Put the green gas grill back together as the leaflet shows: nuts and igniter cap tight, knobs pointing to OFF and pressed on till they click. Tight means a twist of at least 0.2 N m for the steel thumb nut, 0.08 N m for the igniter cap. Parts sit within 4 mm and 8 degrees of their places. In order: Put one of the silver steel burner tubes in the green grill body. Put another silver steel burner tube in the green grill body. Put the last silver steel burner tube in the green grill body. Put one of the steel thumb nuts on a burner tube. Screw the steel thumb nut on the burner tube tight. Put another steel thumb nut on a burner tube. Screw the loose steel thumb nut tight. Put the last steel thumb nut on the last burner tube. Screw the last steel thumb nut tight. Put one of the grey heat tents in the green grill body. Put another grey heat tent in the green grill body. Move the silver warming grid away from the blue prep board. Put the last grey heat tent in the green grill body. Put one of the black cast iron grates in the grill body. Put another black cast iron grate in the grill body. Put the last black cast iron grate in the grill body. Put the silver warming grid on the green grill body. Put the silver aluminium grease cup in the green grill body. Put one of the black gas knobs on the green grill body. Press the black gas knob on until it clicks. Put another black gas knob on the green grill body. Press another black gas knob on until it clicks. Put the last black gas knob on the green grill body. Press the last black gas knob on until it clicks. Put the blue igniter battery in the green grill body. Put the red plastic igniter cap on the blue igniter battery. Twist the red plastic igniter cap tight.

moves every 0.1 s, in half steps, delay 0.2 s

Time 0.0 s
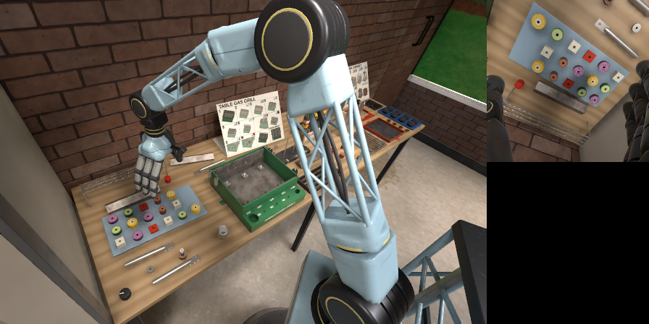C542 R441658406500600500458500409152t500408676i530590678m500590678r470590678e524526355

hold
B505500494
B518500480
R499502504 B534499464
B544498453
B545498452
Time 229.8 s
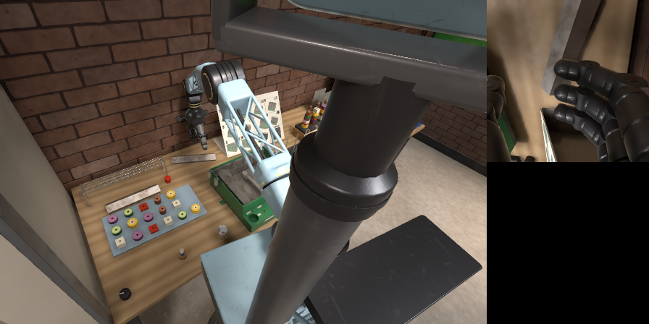C542 R455704516508599488446515583063t500408675i530494665m500494666r470494665e491582431

R496510480500422500500
R496508480500422500500
R498510478500422500500
R498510478500422500500
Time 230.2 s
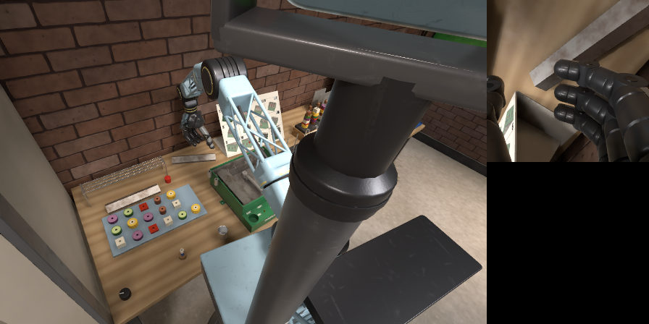C542 R454706512514599494410515540063t500408675i530494665m500494666r470494665e491577429

R498508480500422500500
R498510480500422500500
R498510478500422500500
R500510477500422500500
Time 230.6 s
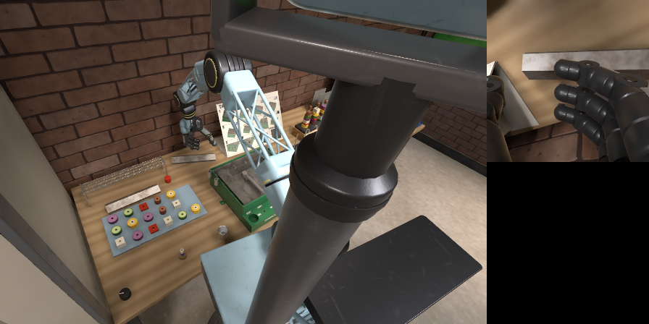C542 R454708507514599503403515483063t500408675i530494665m500494666r470494665e494572428

R500508479500422500500
R498508480500422500500
R498510480500422500500
R498510480500422500500
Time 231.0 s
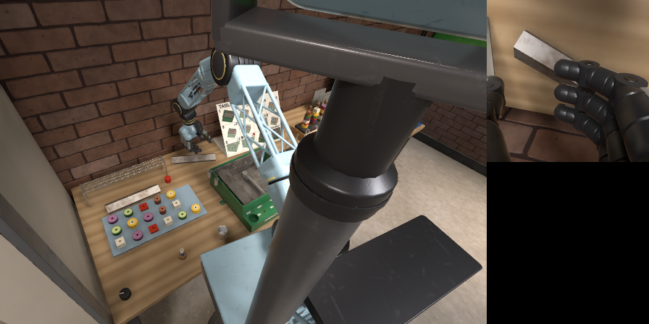C542 R453710503511599511429515431063t500408675i530494665m500494666r470494665e499566427

R501510481500422500500
R500510479498424501500
R499508482498432501500
R500506485500442500500
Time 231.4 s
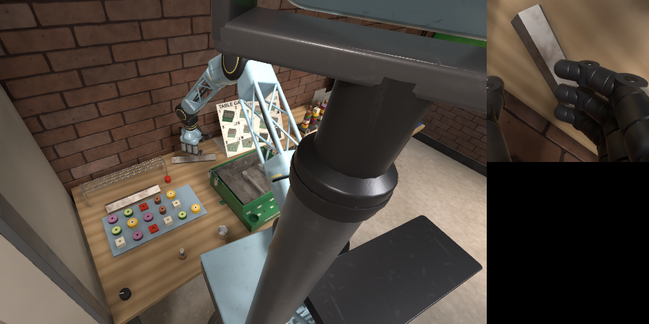C542 R453713499503599515480515403063t500408675i530494665m500494666r470494665e507563429

R501506489501458502500
R500504492499472502500
R501502496498486501500
hold
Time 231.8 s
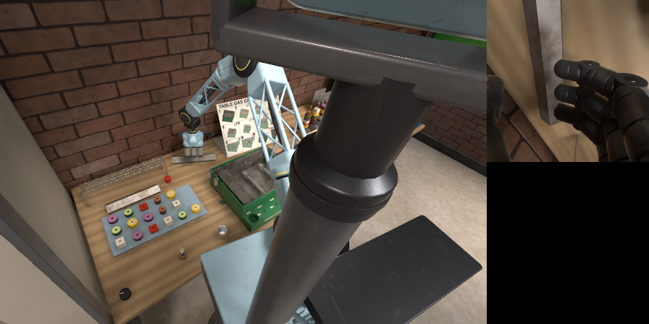C542 R452714496497599515518515403063t500408675i530494665m500494666r470494665e515563432

R500500500500500500500
hold
R500504500
R498520501
